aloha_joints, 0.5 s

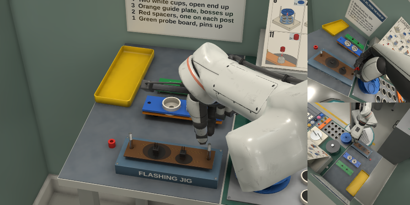R joints 22 -19 131 -43 47 40, 448 -215 124, 0 0 -100, 56 -83 0, 7, tips 21 52 176, 34 80 178, 9 80 178, -14 59 81, -30 58 73. Torso joints 366. Base. Camera -105 412 892, 58 -51 -63, -68 -74 -3
[0.379, -0.333, 2.279, -0.754, 0.828, 0.701, 0.05, 0.021, 0.052, 0.176, 0.034, 0.080, 0.178, 0.009, 0.080, 0.178, -0.014, 0.059, 0.081, -0.030, 0.058, 0.073, 0.366, 0.000, 0.000, 0.000]

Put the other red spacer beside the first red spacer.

[0.144, -0.079, 2.044, -0.898, 0.958, 0.935, 0.00, 0.022, 0.060, 0.173, 0.032, 0.075, 0.176, 0.009, 0.076, 0.175, -0.014, 0.061, 0.079, -0.030, 0.059, 0.072, 0.366, 0.000, 0.000, 0.000]
